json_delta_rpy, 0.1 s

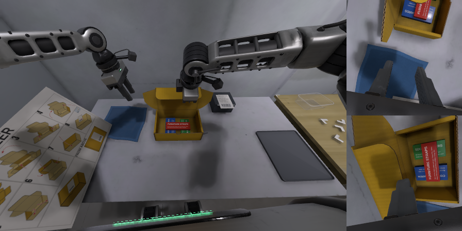R 474 -95 219, 38 -3 -93, -92 7 -38, 0. L 513 140 225, -1 -26 -97, -100 7 0, 38. Base. Head -5 50. Camera 116 -7 545, 63 -6 -77, -9 -100 0

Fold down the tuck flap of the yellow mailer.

{"right": {"position": {"x": -3.8, "y": -0.6, "z": 11.0}}}
